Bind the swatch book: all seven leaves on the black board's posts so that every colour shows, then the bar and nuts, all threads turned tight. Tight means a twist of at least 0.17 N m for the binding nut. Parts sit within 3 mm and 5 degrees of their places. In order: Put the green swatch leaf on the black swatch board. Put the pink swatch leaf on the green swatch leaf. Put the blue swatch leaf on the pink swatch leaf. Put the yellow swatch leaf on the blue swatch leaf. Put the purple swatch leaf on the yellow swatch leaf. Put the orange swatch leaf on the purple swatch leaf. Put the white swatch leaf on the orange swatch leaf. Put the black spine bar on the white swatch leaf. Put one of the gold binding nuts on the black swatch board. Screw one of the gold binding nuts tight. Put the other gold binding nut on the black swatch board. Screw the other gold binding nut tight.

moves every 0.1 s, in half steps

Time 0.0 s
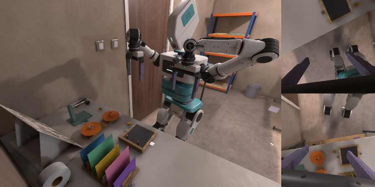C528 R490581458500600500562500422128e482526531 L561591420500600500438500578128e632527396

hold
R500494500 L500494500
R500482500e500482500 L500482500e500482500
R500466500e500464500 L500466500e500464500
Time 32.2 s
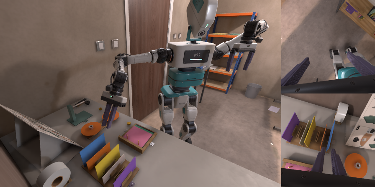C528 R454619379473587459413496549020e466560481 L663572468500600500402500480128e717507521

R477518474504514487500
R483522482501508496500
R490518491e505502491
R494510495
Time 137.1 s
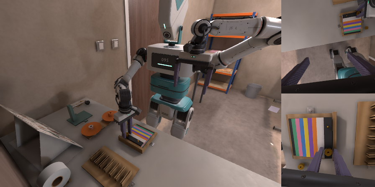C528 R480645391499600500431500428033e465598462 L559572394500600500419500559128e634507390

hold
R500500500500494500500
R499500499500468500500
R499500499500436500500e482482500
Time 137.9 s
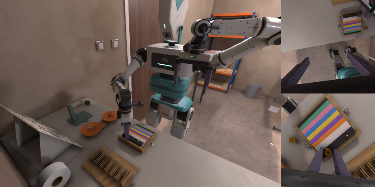C528 R480645391499600500521500402032e460593462 L559572394500600500419500559128e634507390

R500500500500384500500e479474500
R500500500501382499500
R500500500501382499500
R500500500501384499500
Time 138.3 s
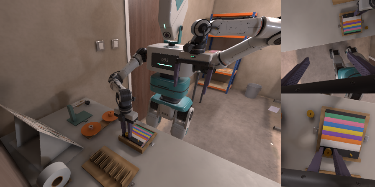C528 R480646391500600500589500455032e456588462 L559572394500600500419500559128e634507390

R500498500500384500500
R500500500500384500500
R500500500501382501500
R500500500501382501500e490474496
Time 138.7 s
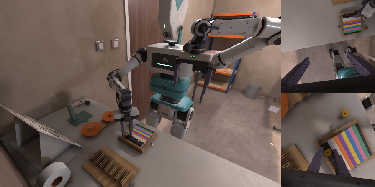C528 R480646391499600500591501540032e454584461 L559572394500600500419500559128e634507390

R500498500501384499500
R500500500501384499500
R500500500500384500500
R499500499500384500500
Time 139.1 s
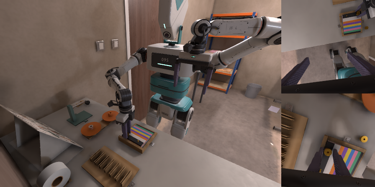C528 R480645391499600500527500596032e452580461 L559572394500600500419500559128e634507390

R500500500501382499500
R500500500501382499500
R500500500500384500500
R500500500500384500500e493480499
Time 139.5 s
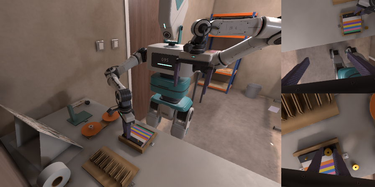C528 R480646391499600500443499582032e451577460 L559572394500600500419500559128e634507390

R500500500500382500500
R499498499500386500500
R500500500501400499500
R500500500500420500468
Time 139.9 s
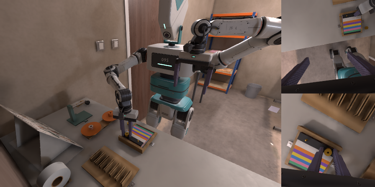C528 R480646391499600500401499517032e450574460 L559572394500600500419500559128e634507390

R501500499500456500500
R500500500500486500500
hold
hold
hold
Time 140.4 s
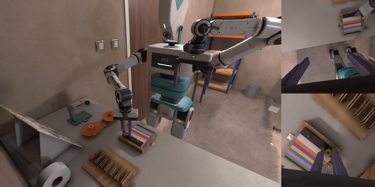C528 R480646391499600500400499504024e450574460 L559572394500600500419500559128e634507390

R500500500500530500500
R500500500500562500500
R501500501500586500500e501502499
R501500501500596500500
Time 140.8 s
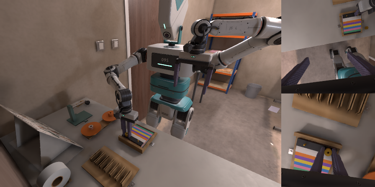C528 R480646391499600501414499551024e450574460 L559572394500600500419500559128e634507390

R500500500500576500500
R500500500499550501500
R500500500499538501500
R500500500500536500500
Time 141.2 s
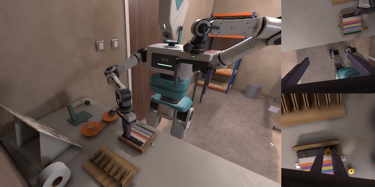C528 R480646391499600500441499580024e451576460 L559572394500600500419500559128e634507390

R500500500500536500500
R500500500500540500500
R500500500500566500500
R500500500499594501500
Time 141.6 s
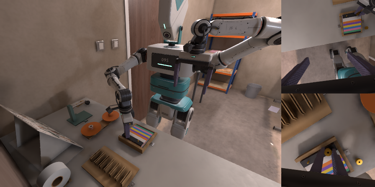C528 R480646391499600501480499598024e451577460 L559572394500600500419500559128e634507390

R500500500499606501500
R500500500497608500500e503510500
R500500500499608499500
R500500500497608500500
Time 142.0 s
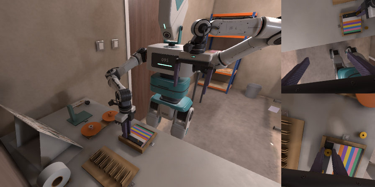C528 R480646391500600500557500582024e452580461 L559572394500600500419500559128e634507390

R500500500499610501500
R501500499500604500500
R500500500500574500500
R500500500500542500500
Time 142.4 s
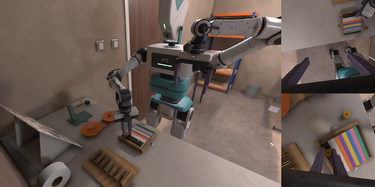C528 R480646391500600500595500531024e454584461 L559572394500600500419500559128e634507390

R500500500500530500500
R500500500499526501500
R500500500499526501500
R500500500500530500500e500498500
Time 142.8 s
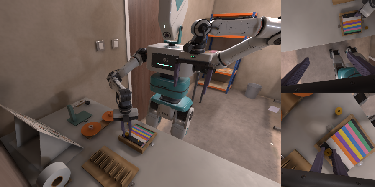C528 R480646391500600500599500511024e454585461 L559572394500600500419500559128e634507390

R500500500500548500500
R500500500500568500500
R500500500499578501500
R500500500499576501500
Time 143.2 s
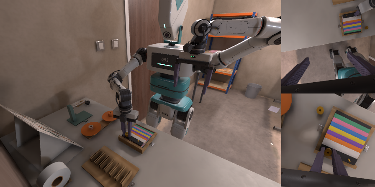C528 R480646391499600500592501461024e455587462 L559572394500600500419500559128e634507390

R500500500500556500500
R500500500500478500500
hold
hold
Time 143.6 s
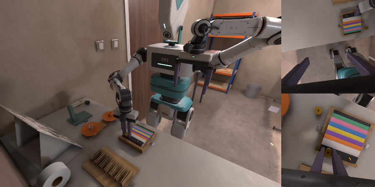C528 R480646391500600500593500464024e455587462 L559572394500600500419500559128e634507390

hold
hold
R500500500500532500500
R500500500500566500500
R500500500500594500500
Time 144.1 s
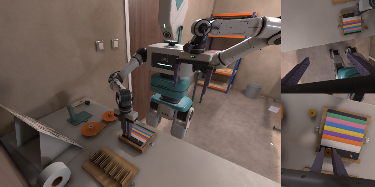C528 R480646391500600500582500443024e456589462 L559572394500600500419500559128e634507390

R500500500500610500500e511518502
R500500500499616501500
R500500500499614501500
R500500500500602500500
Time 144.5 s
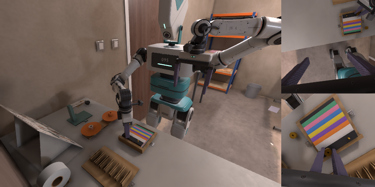C528 R480646391499600500514500401024e460593462 L559572394500600500419500559128e634507390

R500500500500582500516
R500500500500548500500
R500500500499518501500
hold
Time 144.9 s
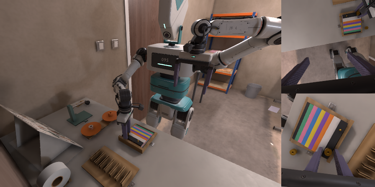C528 R480645391499600500475500403040e462596462 L559572394500600500419500559128e634507390

hold
hold
R500494500500490500506
R500486500501476499500e489484498
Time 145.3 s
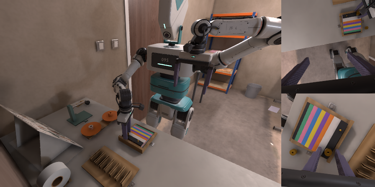C528 R480645391499600500477500403046e462596462 L559572394500600500419500559128e634507390

R500474503501454499500e477468496
R499462507500434500500e463452499
R499456516500418500500e453442504
R499456526501408499500e452442511
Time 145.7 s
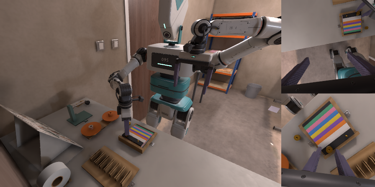C528 R480638393499600500524500403046e454586462 L559572394500600500419500559128e634507390

R500464535501404499500e456452519
R501474541501404499500e462466525
R501486544501404499500
R499494543503404500500
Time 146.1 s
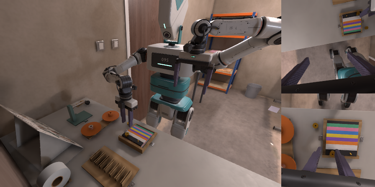C528 R480632402499600499582500443046e446578467 L559572394500600500419500559128e634507390

R499504543503404500500
R499508543503404500500
R500514545501404499500
R498516544500404500500
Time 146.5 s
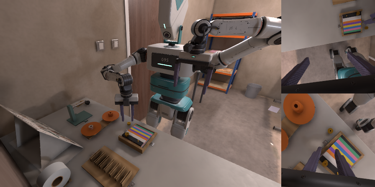C528 R480633411500600500599500513046e441578474 L559572394500600500419500559128e634507390

R498520544501406501500
R501522544503408500500e480492531
R501528544501422499500
R499532540500440500500
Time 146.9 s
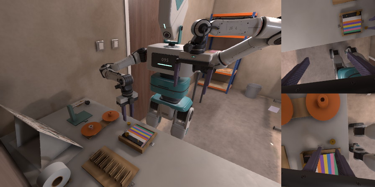C528 R480638421500600500570500571046e436577482 L559572394500600500419500559128e634507390

R499536531500462500500
R500534521501480499500
R501526511
R500518503
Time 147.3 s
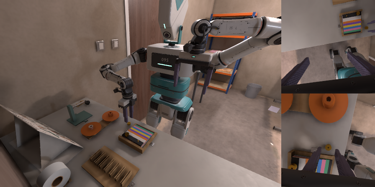C528 R480645426500600500555500584046e435580486 L559572394500600500419500559128e634507390

hold
hold
hold
R500506500
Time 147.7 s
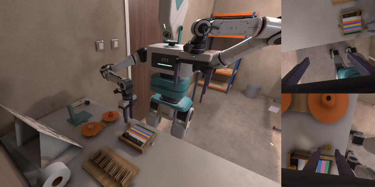C528 R480647426500600500555500583046e435580486 L559572394500600500419500559128e634507390

R500512500
R500520500
R500524500499500501500
R499528501
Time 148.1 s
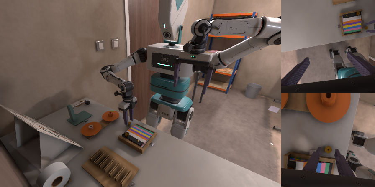C528 R480651426499600500555500583046e436582487 L559572394500600500419500559128e634507390

R499526501
R499522501
R500514500
hold
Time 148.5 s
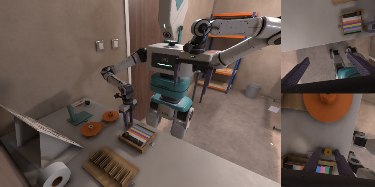C528 R479655426499600500555500583046e436584487 L559572394500600500419500559128e634507390

hold
R500500500
hold
R500500500500500500460
R500500500500500500460
R500500500500500500460
hold
R500500500500500500460
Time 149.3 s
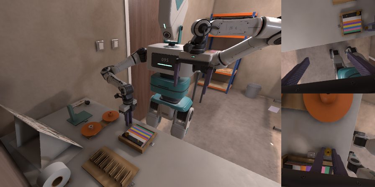C528 R479655426499600500555501583024e436584487 L559572394500600500419500559128e634507390

R500500500500500500476
hold
R500494500
R500484500
R499470499500494500500
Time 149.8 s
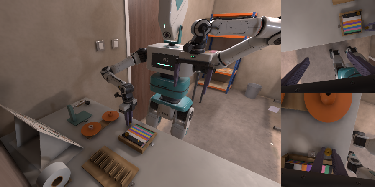C528 R479653426499600500555501584023e436584487 L559572394500600500419500559128e634507390

R497456494500484500500
R494446486500464500500
R493444478503444500500
R500448465503426500500
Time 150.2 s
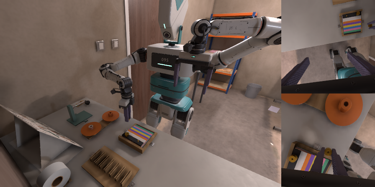C528 R478642422500600500525500597023e435578484 L559572394500600500419500559128e634507390

R508456456500414500500
R517466445500408500500
R524476441500406500500
R529482438500406500500e530476443
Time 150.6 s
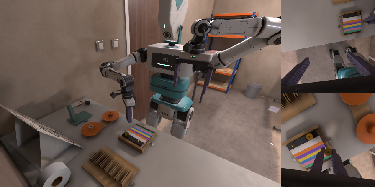C528 R482635410500600501457499590023e439572473 L559572394500600500419500559128e634507390

R532486435499406499500e534478444
R532492435497406500500e538482446
R533496436497406500500e541486448
R532496435500408500500e547486448
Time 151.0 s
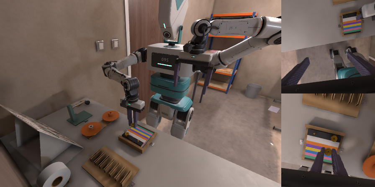C528 R490633396500600501409500541023e448568461 L559572394500600500419500559128e634507390

R529498435500412500500e551488449
R526498438499424499500e549490458
R525498445497442500500e546492464
R519500458497466500500e537492471
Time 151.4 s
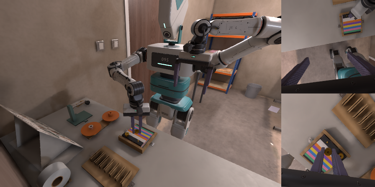C528 R495633383500600501400500491023e459565450 L559572394500600500419500559128e634507390

R513500471497484500500e525496482
R506498484499494499500
R501500496500498500500
hold
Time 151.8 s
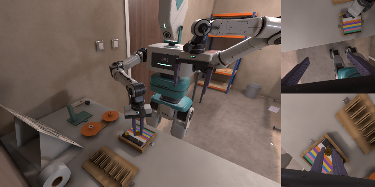C528 R496633381500600500401500487023e463565448 L559572394500600500419500559128e634507390

hold
R500508500
R500518500
R501528499
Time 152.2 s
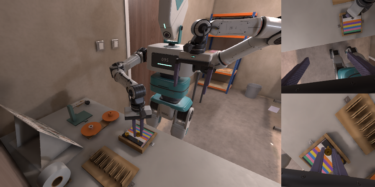C528 R496635380500600500401500487023e463566448 L559572394500600500419500559128e634507390

R500534497499500499500
R499534499
R499526499
R500518500
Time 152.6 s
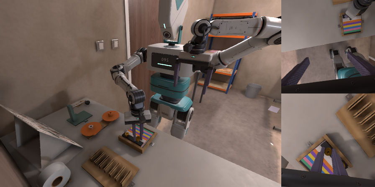C528 R496642380500600500401500487023e464569448 L559572394500600500419500559128e634507390

R500514500
R500512500
R500510500
R500508500
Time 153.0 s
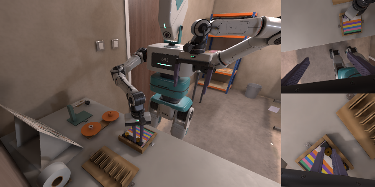C528 R496644380500600500401500487023e464571448 L559572394500600500419500559128e634507390

hold
R500502500
hold
hold
R500500500500530500500
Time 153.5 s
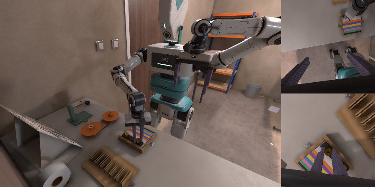C528 R496645380500600500401500489023e464571448 L559572394500600500419500559128e634507390

R500500500500562500500
R500500500500588500500
R500500500500602500500e501500499
R500500500500608500500
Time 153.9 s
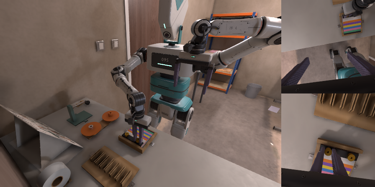C528 R496645380500600500416500555023e465572448 L559572394500600500419500559128e634507390

R500500500500610500500
R500500500500612500500
R500500500500612500500
R500500500500610500500
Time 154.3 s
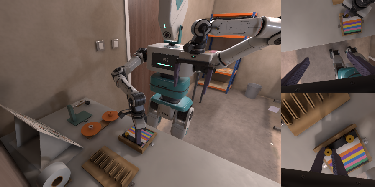C528 R496645380500600500485500599023e465574448 L559572394500600500419500559128e634507390

R500500500500610500500e501506501
R500500500500612500500
R500500500500612500500
R500500500500610500500
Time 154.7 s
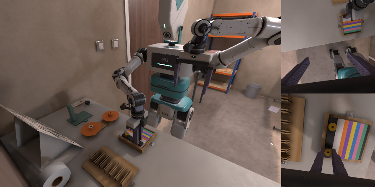C528 R496645380500600500563500578023e466577449 L559572394500600500419500559128e634507390

R500500500500610500500
R500500500500612500500e500508506
R500500500500612500500
R500500500500610500500
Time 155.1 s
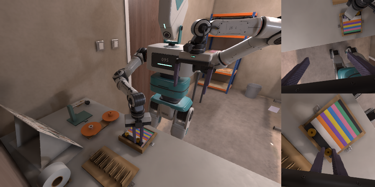C528 R496645380500600500600500505023e467579449 L559572394500600500419500559128e634507390

R500500500500610500500
R500500500500610500500
R500500500500610500500e503512506
R500500500500612500500
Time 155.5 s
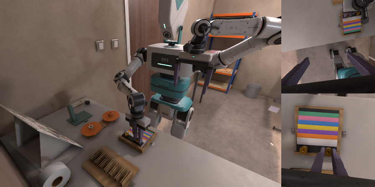C528 R496645380500600500571500429023e468582449 L559572394500600500419500559128e634507390

R500500500500612500500
R500500500500610500500
R501500501500610500500e504512504
R501500501500612500500
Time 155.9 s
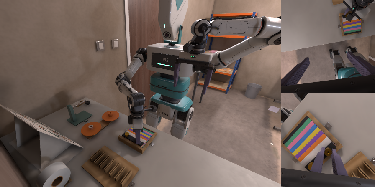C528 R496645380500600500495500400023e470585450 L559572394500600500419500559128e634507390

R500500503500608500500
R500500500500594500500
R500502500500576500510
R500502500500544500509
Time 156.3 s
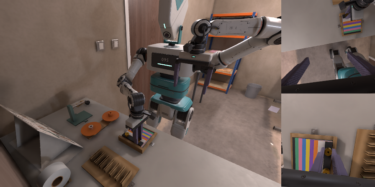C528 R496645380500600500436500423023e473589451 L559572394500600500419500559128e634507390

hold
R500500500500502500500
R500500500500494500500
R500498500500468500500
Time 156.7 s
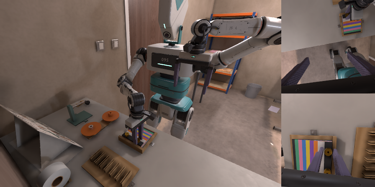C528 R496645380500600500438500422032e473589451 L559572394500600500419500559128e634507390

R501498499500436500500e489484498
R501498499500408500500
R500498500500392500500
R500500500500386500500
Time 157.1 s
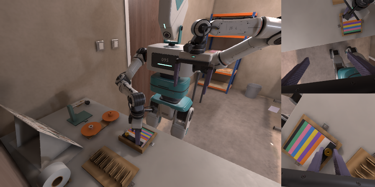C528 R496645380500600500504500400032e471586450 L559572394500600500419500559128e634507390

R500500500500384500500
R500500500500382500500e488478495
R500500500500382500500
R499500501500384500500
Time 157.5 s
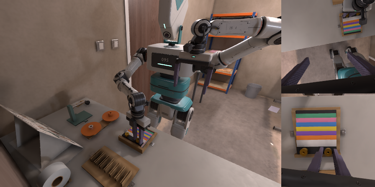C528 R496645380500600500580500440032e468582450 L559572394500600500419500559128e634507390

R500500500500384500500
R500500500500384500500
R500500500500384500500
R500498500500382500500e494480495
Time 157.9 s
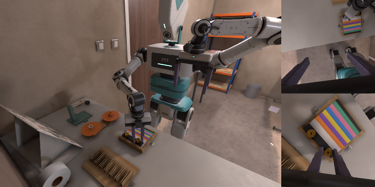C528 R496645380500600499597500523032e467580449 L559572394500600500419500559128e634507390

R500500500501382501500
R499500499500384500500
R500500500500384500500
R500500500500382500500
